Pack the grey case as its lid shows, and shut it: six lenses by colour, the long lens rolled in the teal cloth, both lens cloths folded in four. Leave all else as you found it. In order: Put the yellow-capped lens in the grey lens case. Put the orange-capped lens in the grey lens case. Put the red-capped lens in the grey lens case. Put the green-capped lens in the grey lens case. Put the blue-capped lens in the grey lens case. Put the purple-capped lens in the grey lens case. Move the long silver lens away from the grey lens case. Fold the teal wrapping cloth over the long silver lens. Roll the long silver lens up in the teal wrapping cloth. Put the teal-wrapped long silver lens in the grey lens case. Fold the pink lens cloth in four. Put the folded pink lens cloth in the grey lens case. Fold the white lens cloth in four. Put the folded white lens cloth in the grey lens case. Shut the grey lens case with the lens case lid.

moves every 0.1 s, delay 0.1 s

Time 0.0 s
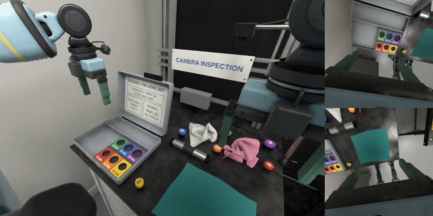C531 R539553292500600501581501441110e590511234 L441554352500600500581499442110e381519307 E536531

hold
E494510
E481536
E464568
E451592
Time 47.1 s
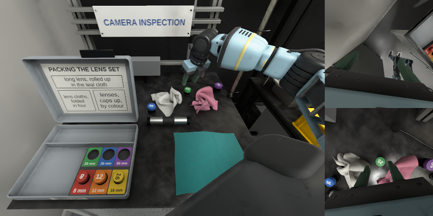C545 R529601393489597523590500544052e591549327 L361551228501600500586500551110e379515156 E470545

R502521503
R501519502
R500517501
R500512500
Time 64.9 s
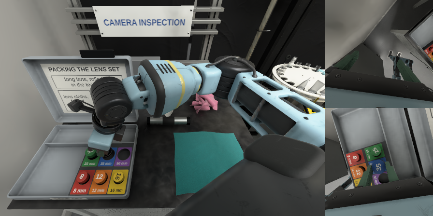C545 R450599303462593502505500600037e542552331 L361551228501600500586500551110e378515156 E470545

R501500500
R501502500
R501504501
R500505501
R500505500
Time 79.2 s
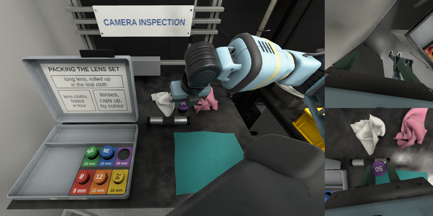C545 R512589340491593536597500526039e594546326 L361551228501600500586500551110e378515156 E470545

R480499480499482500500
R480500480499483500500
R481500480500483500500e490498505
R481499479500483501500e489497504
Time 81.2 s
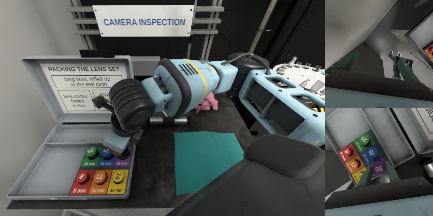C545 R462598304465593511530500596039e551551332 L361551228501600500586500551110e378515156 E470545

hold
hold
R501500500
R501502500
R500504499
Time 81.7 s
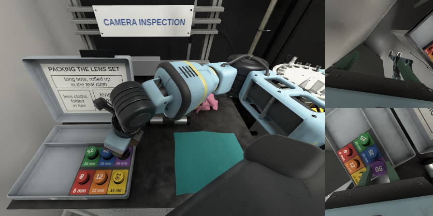C545 R462599304465593511530500595039e551552333 L361551228501600500586500551110e379515156 E470545

R500505499
R501505499
R501505499
R500506499
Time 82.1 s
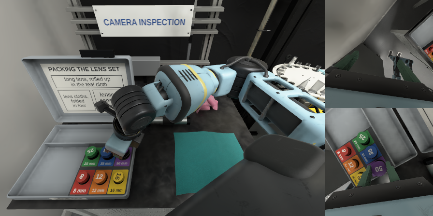C545 R463601303465593511530500595039e551553332 L361551228501600500586499551110e379515156 E470545

R500506500
R500506500
R500505500
R501499500
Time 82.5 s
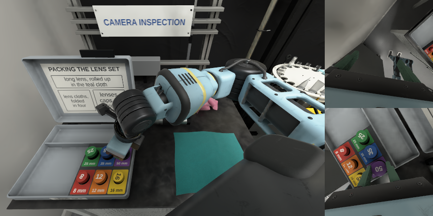C545 R463604303465593511530500595039e551555332 L361551228501600500586499551110e379515156 E470545

hold
hold
R500500500
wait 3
R500500499
R499500499
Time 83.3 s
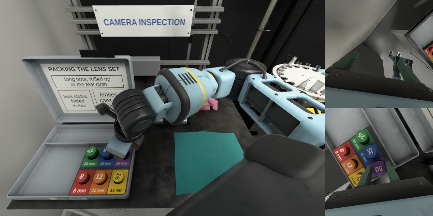C545 R463603303465593511530500595039e551554332 L361551228501600500586500551110e379515156 E470545

R499501499
R499502500
R499503500
R500503500
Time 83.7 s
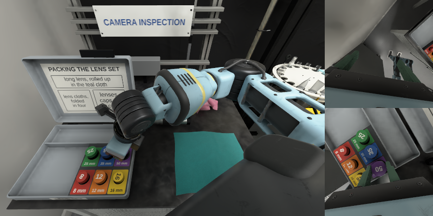C545 R462604303465593511530500595039e550555332 L361551228501600500586500551110e379515156 E470545

R500504500
R500504500
R500504500
R500503500
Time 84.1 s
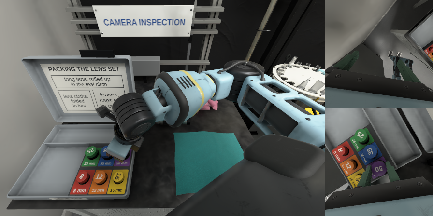C545 R462605303465593511530500595039e551556332 L361551228501600500586500551110e379515156 E470545

R500503500
hold
hold
R500501500500500500512
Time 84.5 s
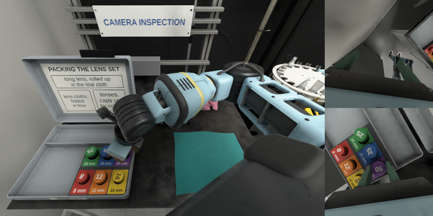C545 R462606303465593511530500595039e551556332 L361551228501600500586500551110e379515156 E470545

hold
hold
R500500500
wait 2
R500494500
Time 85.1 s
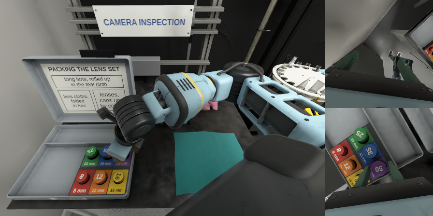C545 R462606303465593511530500595051e551557332 L361551228501600500586500551110e379515156 E470545

R500487500500500500503
R500476500
R501468499
R500466499
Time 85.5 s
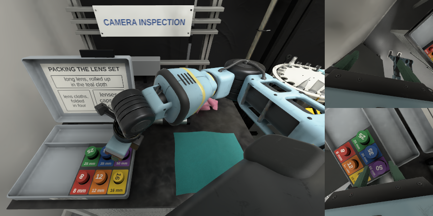C545 R462599303465593511530500595054e550552332 L361551228501600500586500551110e379515156 E470545

R500470500e498481501
R500478500e500484501
R500486500
R500494500
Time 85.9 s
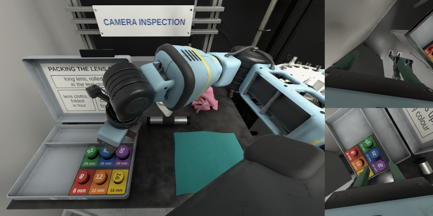C545 R462587303465593511530500595054e550545333 L361551228501600500586500551110e379515156 E470545

hold
hold
B500500499
R500500500 B498498492
B494494480
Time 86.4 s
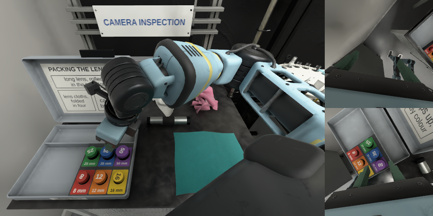C545 R462586303465593511530500595054e551545332 L361551228501600500586499551110e379515156 E470545

B490489465
B487486451
B484483441
B481481434
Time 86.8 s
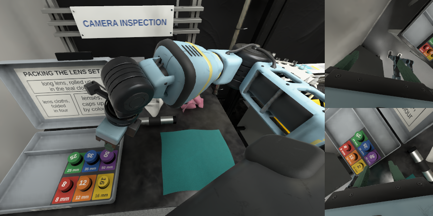C545 R462586303465593511530500595054e554545331 L361551228501600500586499551110e379515159 E470545

B480480429
B479480427
B480480429
B482482435
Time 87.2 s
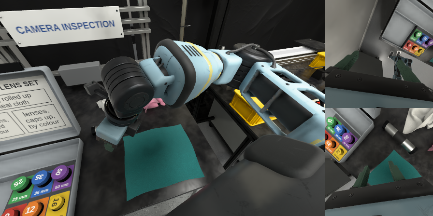C545 R462586303465593511530500595054e555545331 L361551228501600500586500551110e379515159 E470545

B484484443
B487487454
B491491467
B495495482
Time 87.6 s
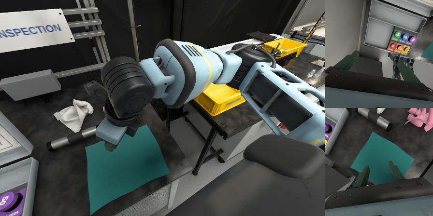C545 R462586303464593511530501595054e551545332 L361551228500600500586500551110e378515157 E470545

hold
hold
hold
hold
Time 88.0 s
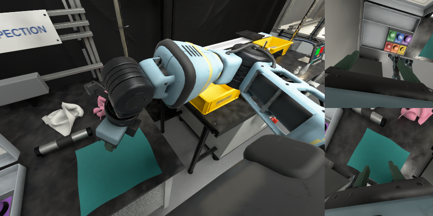C545 R462586303465593511530500595054e550545333 L361551228501600500586500551110e379515156 E470545

hold
E506501
E529504
E561508
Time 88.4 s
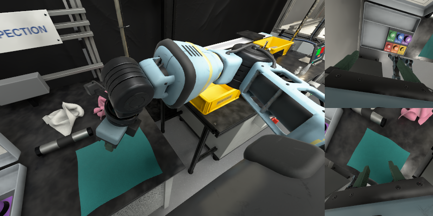C545 R463586303465593511531500595054e551545332 L361551230501600500587500550110e378515157 E471545

E593512
E612515
E612515
E592512
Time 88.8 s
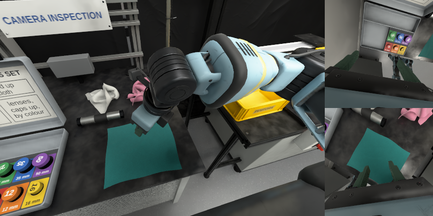C548 R493585312471593524564500577054e585544305 L371550281501600500599500514110e359514208 E493548

E558507
hold
hold
hold
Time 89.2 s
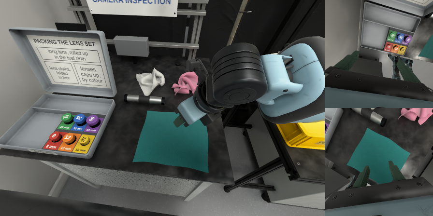C550 R514585310478593530582500558054e601544281 L388549312500600500599499488110e358513244 E508550

hold
hold
hold
R497501504500498500500
R493503510500495500500
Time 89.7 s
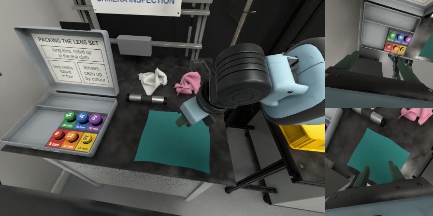C550 R514585311478593530581500558054e601544280 L388549313500600500599500488110e358513245 E508550

R487505518500491501500
R483506524501488501500
R480507528501486501500
R479507529501485501500
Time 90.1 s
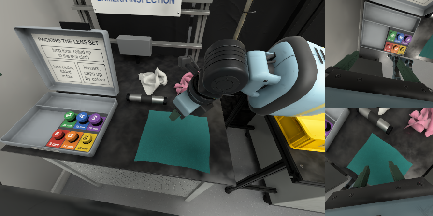C550 R507588320473593526571501571054e595546283 L388549313500600500599500488110e358513245 E508550

R479507530501485502500
R479507530501485502500
R479507530501485501500
R479507530501485501500e472502510
